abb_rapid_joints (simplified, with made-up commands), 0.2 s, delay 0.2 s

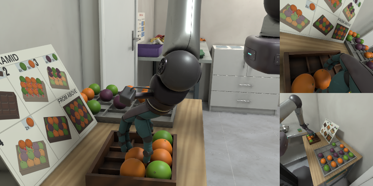R joints -32 68 32 90 99 -67 -30, 426 328 894, 0 0 -100, 75 -66 -1, 59, tips 15 10 125, 24 84 126, 7 84 125, -10 41 64, -22 40 57. Torso joints 830. Base. Camera 306 929 1205, 18 -95 -27, -98 -19 1
MoveAbsJ [-32.4,67.6,31.6,90.2,99.2,-67.2,-29.6], v10, fine, tool0;
g_MoveTo 59.2;
Set_thumb [15.1,9.8,124.6];
Set_index [24.0,84.1,125.5];
Set_middle [6.9,84.0,125.1];
Set_ring [-9.8,41.2,63.6];
Set_little [-21.9,40.1,57.3];
Set_torso [830.3];
Set_base [0.0,0.0,0.0];

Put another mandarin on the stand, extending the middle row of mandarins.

MoveAbsJ [-24.6,56.6,30.6,105.3,98.2,-63.2,-27.6], v400, fine, tool0;
g_MoveTo 65.2;
Set_thumb [14.9,6.7,124.6];
Set_index [24.0,87.1,125.5];
Set_middle [5.9,87.0,125.1];
Set_ring [-9.8,39.9,65.7];
Set_little [-21.8,39.8,58.9];
Set_torso [831.1];
Set_base [-0.1,0.1,0.0];
